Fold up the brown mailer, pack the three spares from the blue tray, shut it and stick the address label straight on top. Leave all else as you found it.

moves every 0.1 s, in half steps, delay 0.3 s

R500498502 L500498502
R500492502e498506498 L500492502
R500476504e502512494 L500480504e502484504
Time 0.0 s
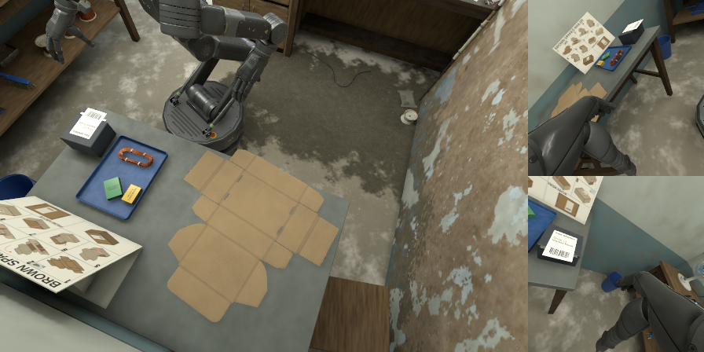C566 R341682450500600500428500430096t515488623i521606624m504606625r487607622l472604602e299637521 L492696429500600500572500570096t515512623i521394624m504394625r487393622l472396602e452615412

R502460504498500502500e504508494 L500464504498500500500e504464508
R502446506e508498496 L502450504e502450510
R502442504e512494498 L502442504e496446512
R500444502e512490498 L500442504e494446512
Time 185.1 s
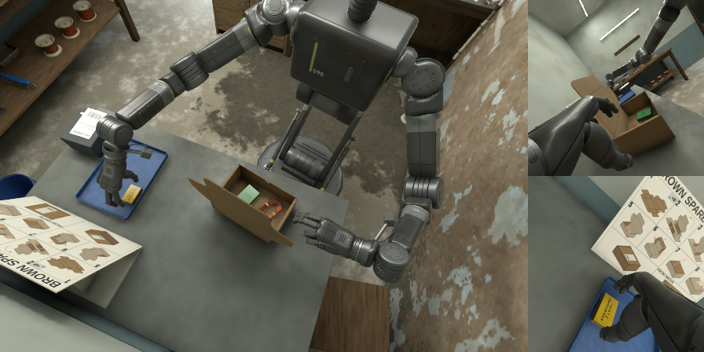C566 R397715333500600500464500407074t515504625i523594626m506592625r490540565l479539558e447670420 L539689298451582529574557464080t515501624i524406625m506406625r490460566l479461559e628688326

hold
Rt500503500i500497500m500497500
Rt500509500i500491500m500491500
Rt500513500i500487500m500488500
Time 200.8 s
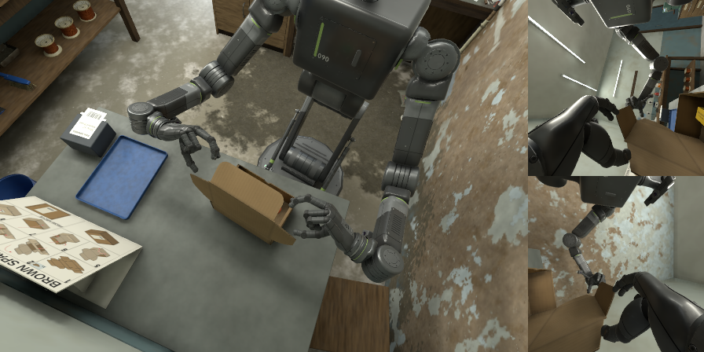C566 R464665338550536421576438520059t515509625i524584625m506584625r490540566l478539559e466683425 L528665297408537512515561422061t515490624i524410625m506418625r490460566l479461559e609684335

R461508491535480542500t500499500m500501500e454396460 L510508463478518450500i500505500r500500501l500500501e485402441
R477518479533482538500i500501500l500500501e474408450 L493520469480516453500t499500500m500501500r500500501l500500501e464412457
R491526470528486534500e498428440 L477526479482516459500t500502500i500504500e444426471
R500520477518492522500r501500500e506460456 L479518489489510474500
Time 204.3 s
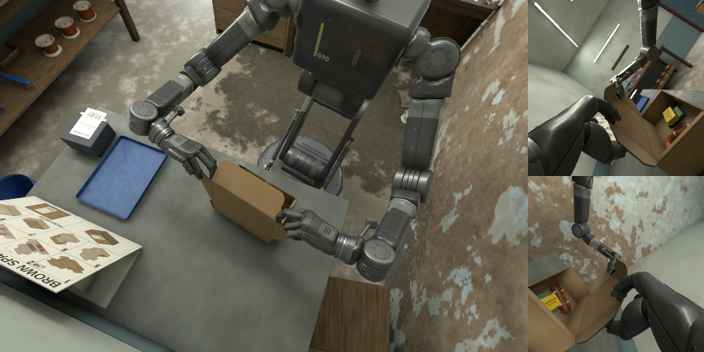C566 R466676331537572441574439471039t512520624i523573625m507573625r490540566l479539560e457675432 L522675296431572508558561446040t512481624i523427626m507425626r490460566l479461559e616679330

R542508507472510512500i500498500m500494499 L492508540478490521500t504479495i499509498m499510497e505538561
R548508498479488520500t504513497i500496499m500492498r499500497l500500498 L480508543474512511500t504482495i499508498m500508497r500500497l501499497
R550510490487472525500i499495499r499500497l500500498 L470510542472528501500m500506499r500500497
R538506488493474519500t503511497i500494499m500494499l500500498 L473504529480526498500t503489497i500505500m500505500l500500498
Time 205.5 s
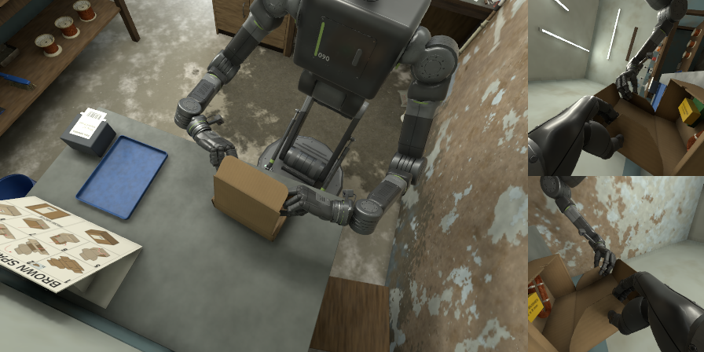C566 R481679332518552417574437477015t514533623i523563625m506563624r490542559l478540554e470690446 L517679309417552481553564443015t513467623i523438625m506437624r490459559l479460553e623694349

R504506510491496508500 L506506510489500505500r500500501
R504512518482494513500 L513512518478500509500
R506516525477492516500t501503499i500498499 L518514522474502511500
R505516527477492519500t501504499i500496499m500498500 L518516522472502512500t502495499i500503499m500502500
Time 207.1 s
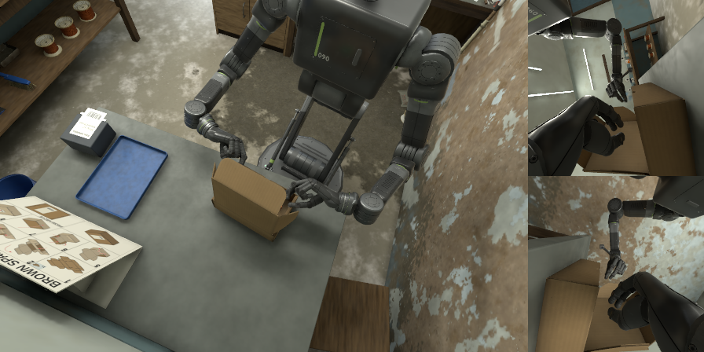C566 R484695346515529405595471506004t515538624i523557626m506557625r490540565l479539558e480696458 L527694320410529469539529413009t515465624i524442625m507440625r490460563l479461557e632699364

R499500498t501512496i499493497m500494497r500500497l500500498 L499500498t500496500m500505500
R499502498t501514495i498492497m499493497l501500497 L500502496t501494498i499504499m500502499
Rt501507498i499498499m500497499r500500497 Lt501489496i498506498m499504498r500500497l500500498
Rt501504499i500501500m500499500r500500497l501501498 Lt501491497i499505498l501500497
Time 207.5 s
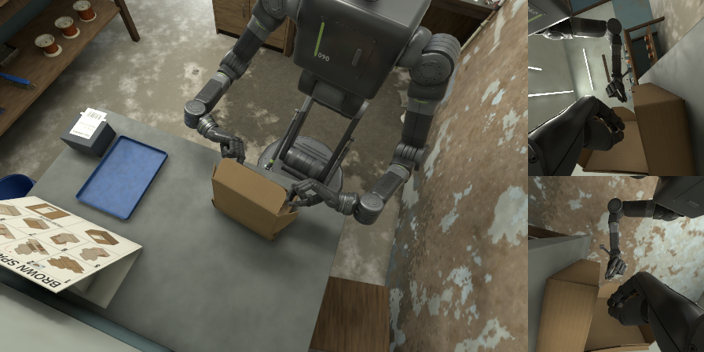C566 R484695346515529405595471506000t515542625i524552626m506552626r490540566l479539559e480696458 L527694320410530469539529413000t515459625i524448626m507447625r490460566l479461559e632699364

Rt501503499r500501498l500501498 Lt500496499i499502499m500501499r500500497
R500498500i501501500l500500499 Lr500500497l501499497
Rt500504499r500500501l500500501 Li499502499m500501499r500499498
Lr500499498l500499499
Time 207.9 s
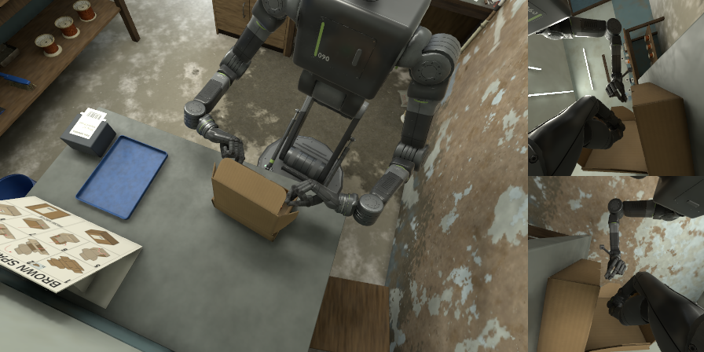C566 R484696346515529405595471506000t514542625i523549625m506550625r490540562l479539556e480696458 L527695319410530469539529413000t515457624i524450626m506448625r490460564l479461558e632699364

Rt500504499r500500502l500500502 Lr500499499
R497498499 L499500498
Ri500502500
R499500498r500500501
L500498500
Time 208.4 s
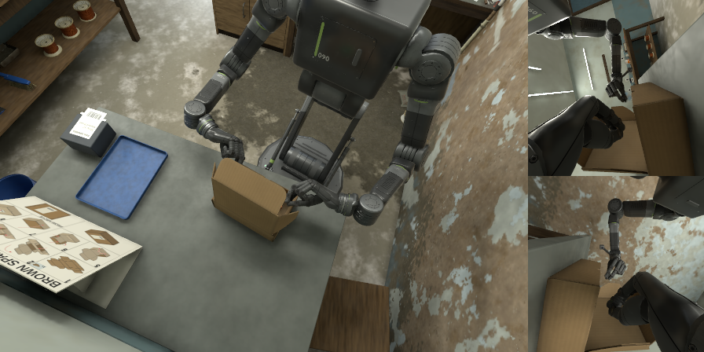C566 R484695346515529405595471506000t514541625i524548625m507551625r490540563l479540557e480696458 L527695319410530469539529413000t515457624i524449626m506448625r490459561l479460555e632699364

hold
hold
R500498500
hold
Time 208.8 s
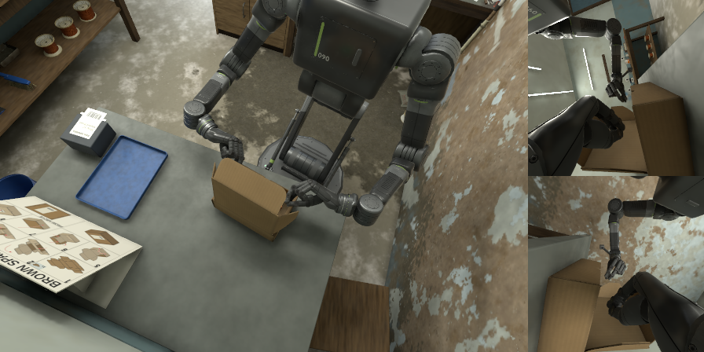C566 R483696346515529405595471506000t514541625i523549625m507551625r490541564l479540557e480696457 L527695319410530469539529413000t515457624i524449626m506448625r490459561l479460555e632699364

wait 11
Ri501502500
hold
hold
Rt500503498
hold
hold
Rt500505499i500501500m500498499r500500499
Rt500506499l500500499
R490488504508490502500t500502500i501506502m500501500 L507490493503510493500t501499499i500499500m500499500r500500501
R478474507519478500500t500492500i502513502m500510501r500500501l500499501 L519476481507522484500t501509501i501489502m500491501r500500502l500500502
R468464508526472500500t500482500i503519501m501518501r500500502l500499502 L525466473510532478500t500518500i502483500m500484500l500501504
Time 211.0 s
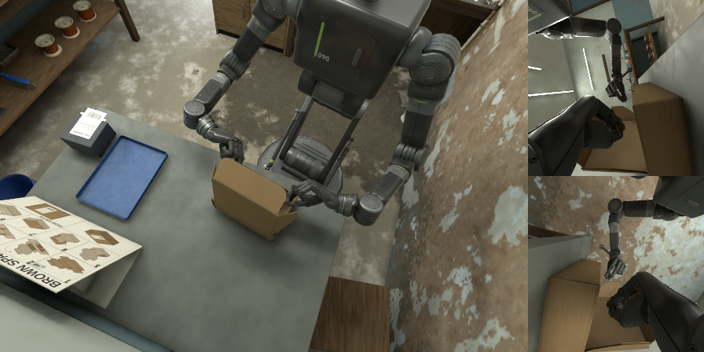C566 R483695346515529405595471506000t514541624i524548625m507550625r490541564l479540557e480696457 L527695319410530469539529413000t515457624i524449626m506448625r490459561l479460555e632699364

R465464508529470501500t500481500i501519500m500517500 L526466470513534475500t500519500i500484499m500483500r500500502
R463462509529468501500i499513498m499512499r500500502l500500502 L526466470513534475500i499488499r500500502
R464460511529468501500 L527464471513534475500t500506500i499494500r500500502
R468462506529470501500t501499500i499501499 L524464474512534474500r500500502
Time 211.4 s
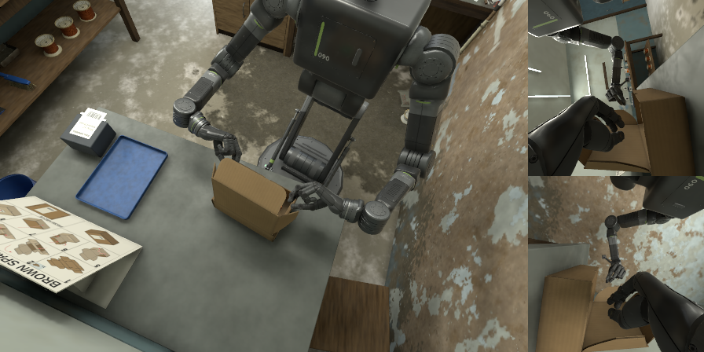C566 R480692347526539412594470515010t514534625i525559628m507560626r491540564l478539558e471691453 L530691317410539482530529409010t515465625i525440627m506439625r490459562l479460557e632694353

R472466501528470499500 L517468475512534474500
R480470487528476499500 L501472476513528475500r500501501
R488476470526486500500 L484474475511518476500
R495482458520494502500 L468478475509508480500
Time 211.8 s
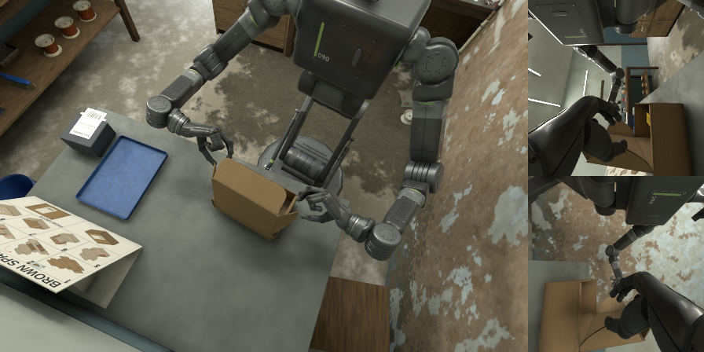C566 R473685349544555429589466529035t515522624i524571626m506571625r491540566l478539560e459680441 L535685311417555508513534407034t515477624i524428626m506428625r490459565l478461559e627684336

R498486454513498502500 L460484478506504487500
R500490455507500500500 L458492481504500491500
R500492458504500500500t500502500i500498500 L461494482503500493500t500498500i500503500m500501500
R501494471503500501500t500506500i500494500m500496500 L474494488t500494500i500507500m500505500
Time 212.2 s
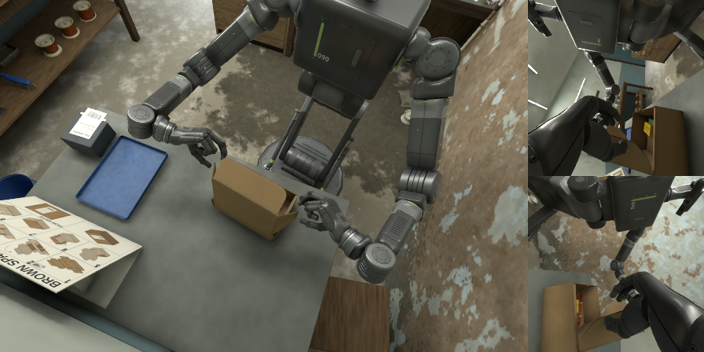C566 R470681345552566446585460533034t515522624i524571626m506572625r490540566l478539560e455672427 L533680306429566524506540408034t515478625i524428626m506428625r490460566l478461559e616674325

L488496496
R503498501500502500500t500505500i500494500m500496500 Lt500495500i500507500m500505500
Rt500504500i500494500m500496500 Lt500495500i500507500m500505500
Rt500504500i500494500m500496500 Lt500495500i500507500m500505500
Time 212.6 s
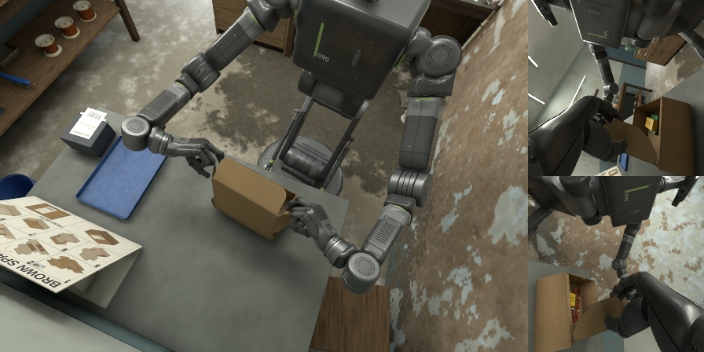C566 R470679336553568449585458532030t515524624i524569626m506571625r490540566l478539560e456667417 L526679303433569527507542410030t515475625i524431626m506430625r490460566l478461559e606669322

Rt500504500i500494500m500496500 Lt500495500i500507499m500505500
Rt500504500i500494500m500496500 Lt500495500i500507499m500505500
Rt500504500i500494500m500496500 Lt500495500i500506500m500505500
Rt500505500i500494500m500496500 Lt500495500i499505500m500505500
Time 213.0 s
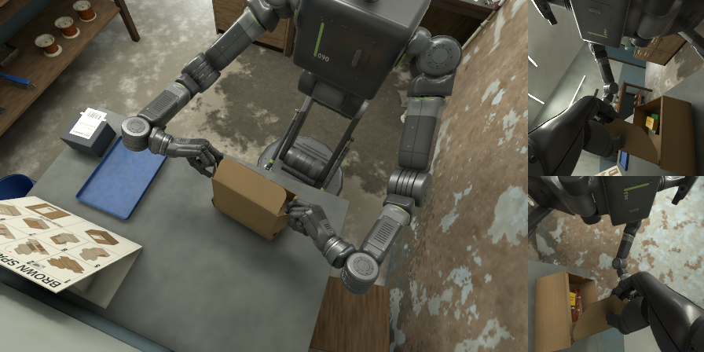C566 R470679336552568449585458531018t515530624i524561626m506565625r490540566l478539560e456668417 L525679303432569527507542409016t515469625i524440626m506437625r490460566l478461559e606669322

Rt499500500i499498499m500495500 Lt500500499i499499499m500505500
Ri499499499m500495500 Li499499499m500505500
Rm500495500 L501498502500500500500m500505500
Rm500495500 L501498502t500493499i500503500m500501499
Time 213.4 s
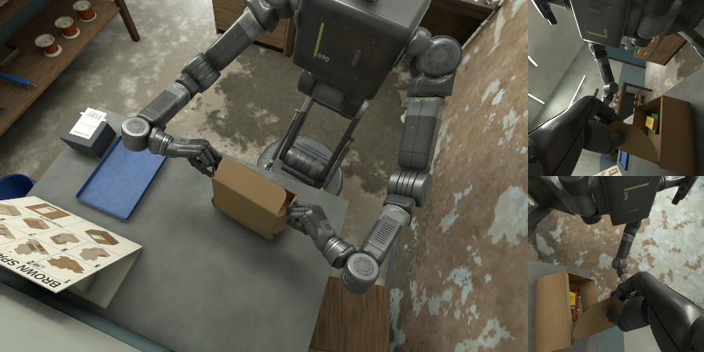C566 R470679336552568449585458531009t515534625i525555626m506560625r490540566l478539560e456668417 L525679302432569526507542409007t515466625i525446626m506443625r490460566l478461559e606669322

Rm500495500 Lt501487497i499506499m500502498r500499498l500500499
Rt501505498i500498499m500500499 Lt502482494i498509497m500505496r500500497l501500497
Rt501511497i499495498m500498498r500500498l501500498 Lm500506496r500500497
Rt502517495i498493498m500496497r500500497 Lt502483494m499507496r500500497l501499497
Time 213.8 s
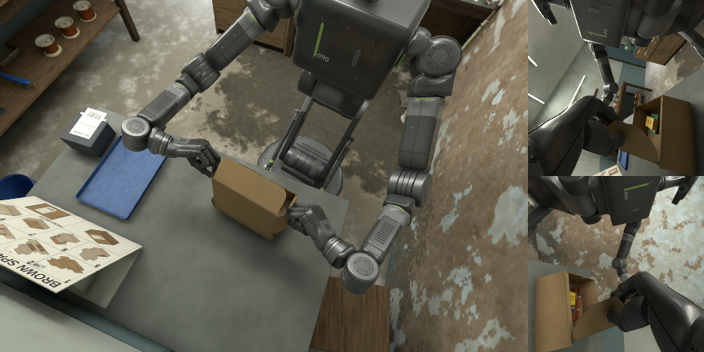C566 R470680336552568449585458531006t515533625i524554625m506554625r490540566l478539560e456668417 L525679303432569526507542409005t515466624i524445625m506447626r490460566l478461559e606669322

Rt501516495i498494498m500494497l501501497 Lr500500497
Ri499494498r500500497 Li499505498r500500497l500500498
Rr499500497l501500497 Lr500500497l500500498
Rl500500498
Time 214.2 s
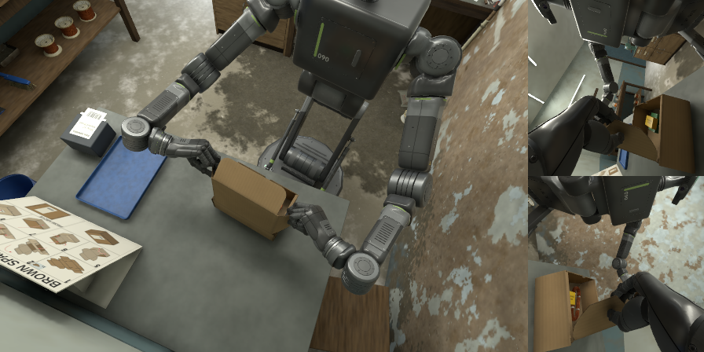C566 R470680336552568449585458531002t515536624i523553625m506553624r491540564l479539558e456668417 L525679302433569526508542409000t515463624i523449625m507446625r490460562l479460556e606669322

Rr500500497l500500498 Lm500507497r500499497l500499498
hold
R504498500500502500500r500501497l500501498 L499498506501494502500
R510500501500512496500 L497500514502478503500r500499499l500499499
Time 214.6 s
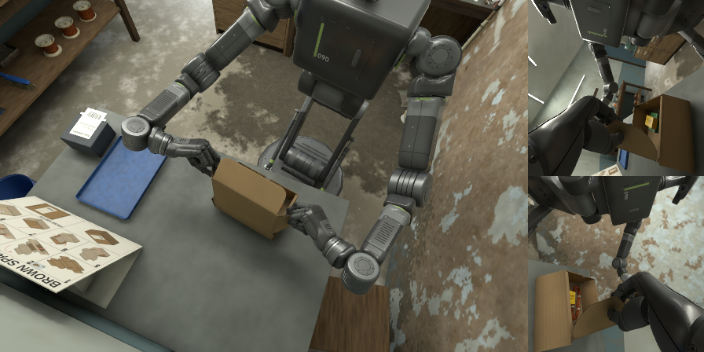C566 R470679336552569449586458531001t515536624i524552625m506553624r490540561l479540555e456668417 L525679302433569526508541409000t515463624i523449625m506446625r490460559l479460553e606669322

R517502504499526494500 L494502520506460506500
R525504503496538493500r500501498l500501498 L493504526505452508500
R531504500493546493500e515552580 L488504526504452510500r499499499
R529504498490548492500e519550580 L484504527503454512500e554548553
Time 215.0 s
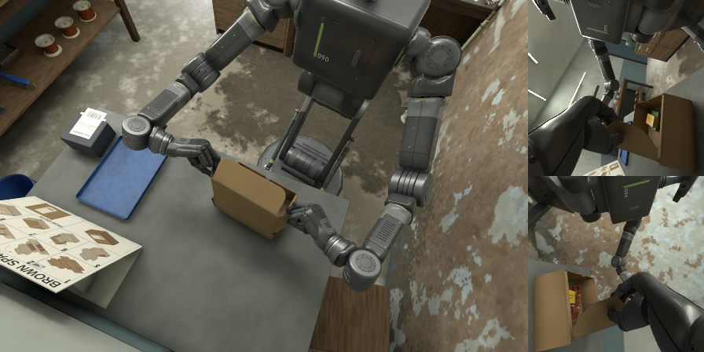C566 R470679336550568447586458527001t515536624i524552625m506552624r490541558l478541553e456669419 L525679303431569522513542410000t515463624i523448625m506447625r490459557l478459552e609672323

R530504495488544491500m499496498r499501499e527548573 L480504524501454513500
R532504492487540494500 L479504523498458513500
R528504492489534497500 L481502519496466512500
R520502495492520498500 L487502513498482508500i499508497m500505497r500499500
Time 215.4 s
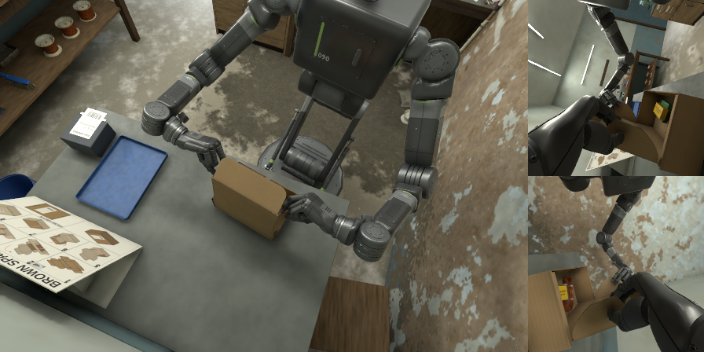C566 R474680336534564431589455502002t515535624i524553625m506552624r490542556l478542551e459678434 L523680307423564498540545420001t515463624i523447625m506447625r490458556l478458551e621682334

Ri498492497m500498499r500501500
L493498504
hold
L494498506499502503500i498507498m499503498
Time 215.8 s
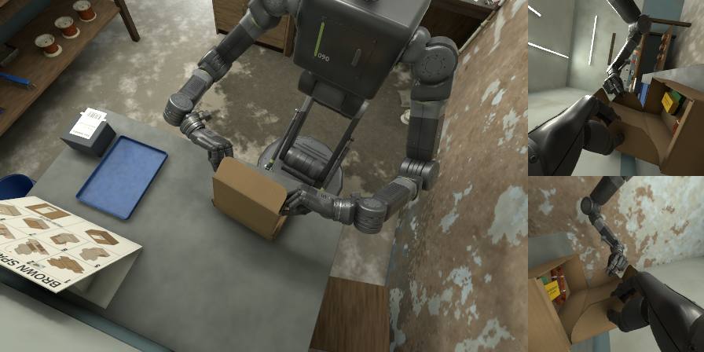C566 R478680334516559421587453483003t515534624i524554625m506551624r489542556l478542551e463685444 L520680309423559477556547431002t515465624i524447625m506448624r490458556l478458551e628689342

R510500496496508498500 L493500507499492506500
R516502495492524498500 L489502512498478508500
R521508503484522501500 L494508520492480514500
R522514517478510507500 L505514527484492517500
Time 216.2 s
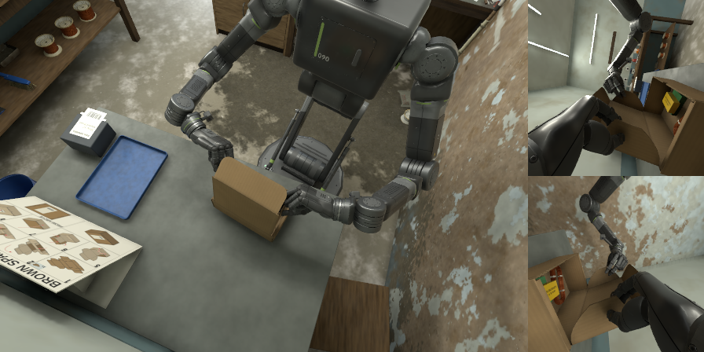C566 R478680334516559421587453483003t515534624i524554625m506551624r490543556l478542551e464685445 L520680309423559477556547432002t515465624i525447625m507448624r490457556l478458551e628689342

R519522523476500510500 L511522529480502517500
R519528523474494511500 L512528528477506516500
R518532524475488513500 L514532527476510518500
R515534524476486515500 L515534524476516515500
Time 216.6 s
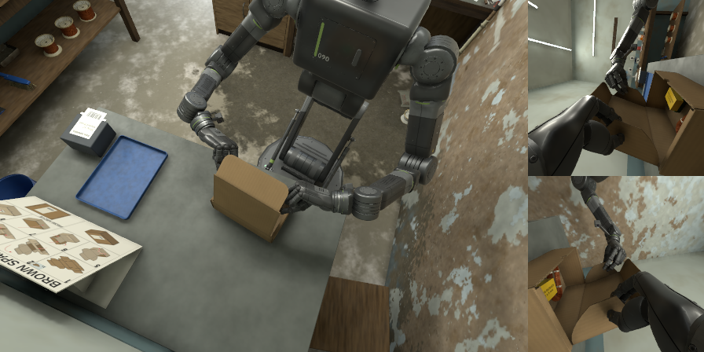C566 R480682335504552415585453475003t515534624i524553625m506551624r490543556l478542551e469690452 L520682311423552464561547437003t515465624i524447626m506448624r490457556l478458551e631693350

R512534523482482516500 L515536521476520508500t504482494i497508497
R508536521486478518500 L516536518476522503500
R504536518490474522500 L516538514476524499500
R502538518491474524500t505517495i498492497m500498499 L515538512476526496500t507482494
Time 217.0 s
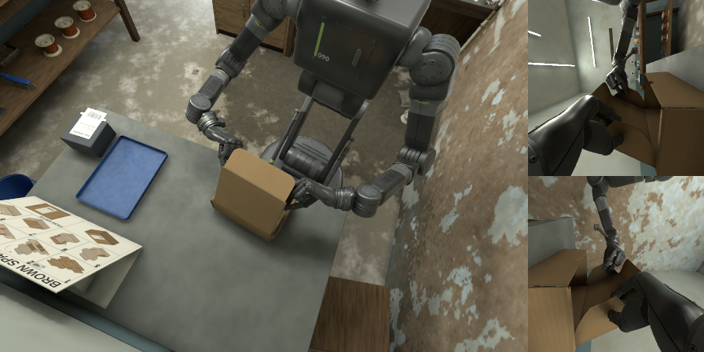C566 R482687340504537407590458487003t513534624i524553625m506552624r490543556l478542551e477695458 L523687315416537460553542427003t513464624i524447626m506447624r490457556l478458551e634697360

R502528511496480519500 L510530508482520494500
R503514505
R504504500t508516495 L502508503499506498500t510482494i498511496m500503499
hold
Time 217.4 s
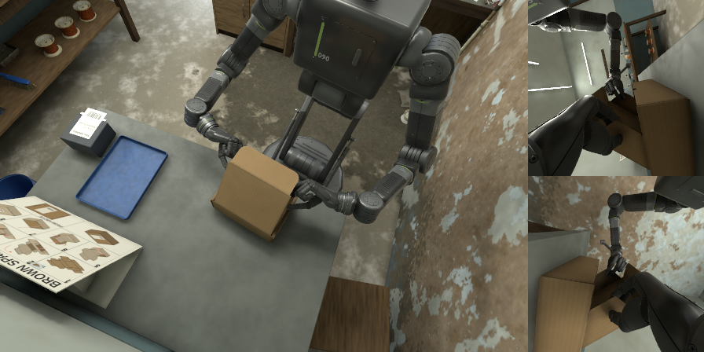C566 R483694345512531406596472503003t511535624i524553625m506552624r490543556l478542551e477695458 L526694318411530466542528414002t511464624i523446626m506447624r490457556l478458551e636697360

L501504502
L502500499500500500500
Rt509516495i497490496 Lt511482494
hold
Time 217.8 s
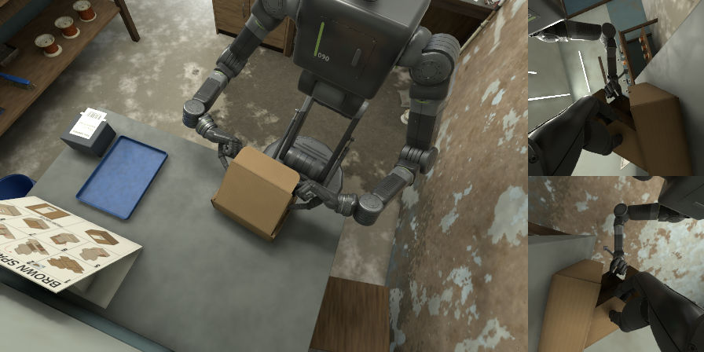C566 R483696345514530406597476507003t511535624i524554625m506552624r490543556l478542551e477694458 L527695319410530468540524411003t511464624i524445626m506447625r490457556l478458551e636697360

hold
L502500499500500500500
Rt510516495
hold
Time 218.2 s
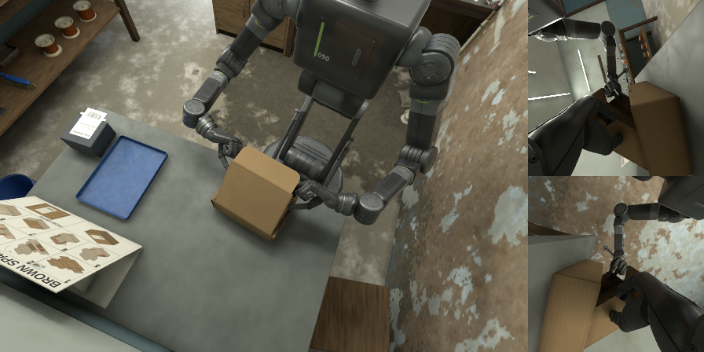C566 R483696345514530406597476507002t511535624i523554625m506552624r490543556l478542551e477694458 L527695318410529466541524412003t512464624i524445626m506447625r490457556l478458551e636697361

Lt511482494i497512495
Lt509485495i497511496
Rt511516495 Lt504494499i499504499m500501500
Lt500501500i500499500m500499500
Lt500501500i500499500m500499500
L499500498t500501500i500499500m500498500
Lt501502500i500498500m500498500
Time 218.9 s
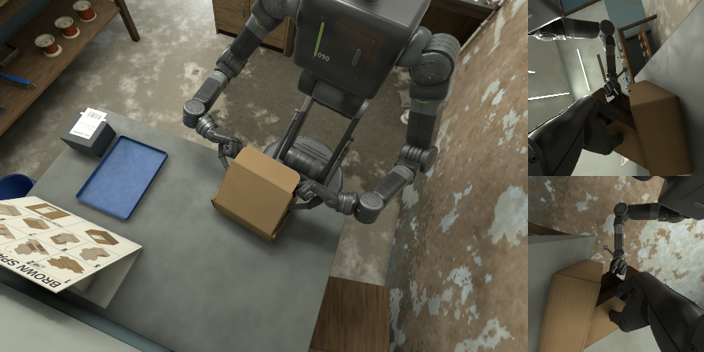C566 R483696345514530406597476507003t512535624i523554625m506552624r490543556l478542551e477694458 L527695318411529465542523412004t512464624i524444626m506447625r490457556l478458551e636697361

L499498498t501504500i500495500m500495500
Lt502511500i500489499m500489500r500500503l500500503
Lt503514499i500489499m500487500r500501504l501502505
Lt502508500r500502507l500501503
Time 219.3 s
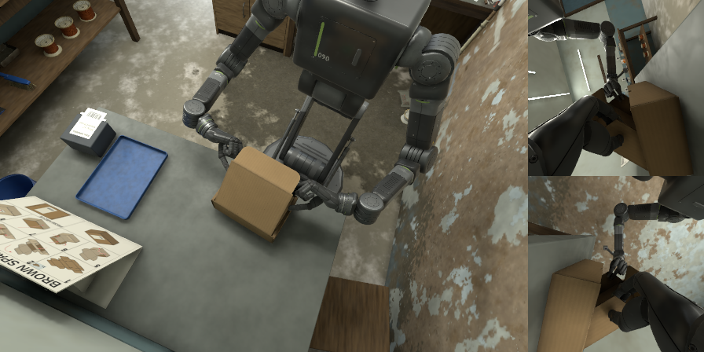C566 R483695345514530406597476507003t513535624i523554625m506552624r490543556l478542551e477694458 L527695318411529466541524412009t512467624i524442626m506444625r490457556l478458551e636697361

Lt501501500i500497500l501502504
Lr500500504l501501504
Lt500497500r500500502l501501503
Lr500500502l500500502
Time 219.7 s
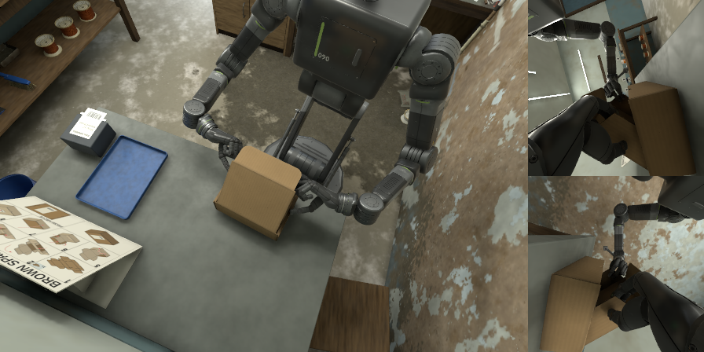C566 R483696345514530406597476507002t515536624i523553625m506553625r490543556l478542551e477694458 L527695318410529466541524412033t515479624i524431625m506431625r490459562l478460555e636697361

Lr500501502
Lr500501502
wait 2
L512510516502506496500
L523520533502508496500
L528520541
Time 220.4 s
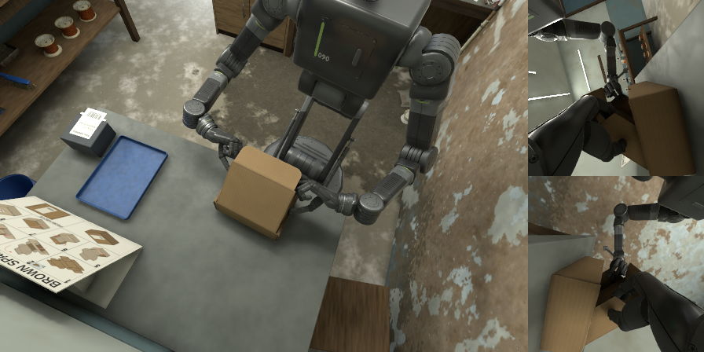C566 R483696345514530406597476507002t515536624i523553625m506553625r490543556l478542551e477694458 L527695318410529466541524412030t515475624i524430625m506431625r490460566l478461559e636697361

L531514539t500504500i500497500m500497500
L548500524t500509500i500491500m500491500r500500499
L565486507t500514500i500486500m500486500
L577466487t500517500i500484500m500483500
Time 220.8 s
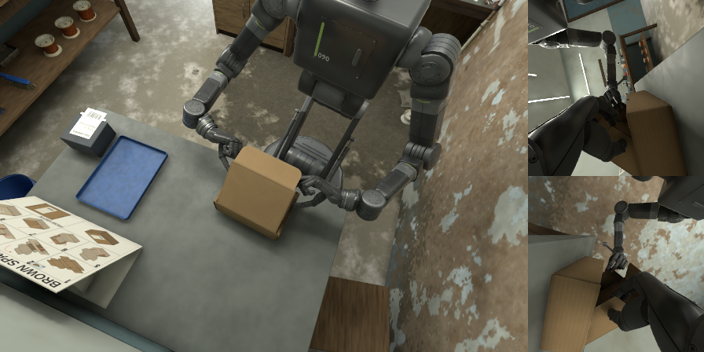C566 R483696345514530406597476507002t515536624i523553625m506553625r490543556l478542551e477694458 L531699325410531470538524411030t515475624i524430625m506431625r490460567l478461559e640697364

L574452475503500498500t500513500i500488500
L549452477516490483500m500493500
L520462483529482470500
L503464489536476463500
